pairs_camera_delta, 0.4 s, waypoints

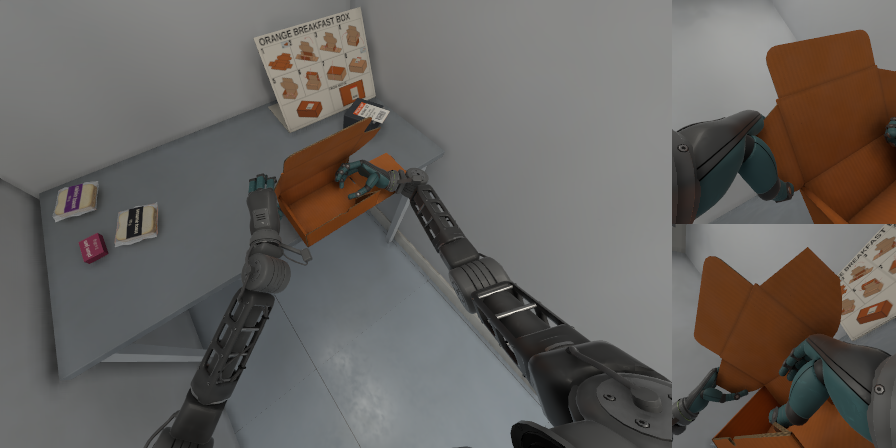R 26 -113 696, -82 53 -23, -55 -83 5, 49, tips 12 10 124, 21 74 126, 4 75 125, -13 53 121. L -155 -77 614, -6 -41 91, 19 89 42, 49, tips 7 -15 123, 21 -79 126, 4 -80 125, -12 -80 121. Base. Camera 1436, 0 -49 -87

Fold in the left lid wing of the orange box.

R: position x=+1 y=+1 z=+1 rotation rx=-0.2 ry=+0.1 rz=+0.1 grip=+1 thumb thumb_x=+0 thumb_y=-1 thumb_z=+0 index index_x=+0 index_y=+0 index_z=+0 middle middle_x=+0 middle_y=+0 middle_z=+0 | L: position x=-20 y=+35 z=-20 rotation rx=-6.4 ry=+7.9 rz=+3.6 grip=-1 thumb thumb_x=+7 thumb_y=+1 thumb_z=+1 index index_x=-1 index_y=+0 index_z=-1 middle middle_x=+0 middle_y=+0 middle_z=+0 | base forward=+0 left=+0 turn_left=+0.0
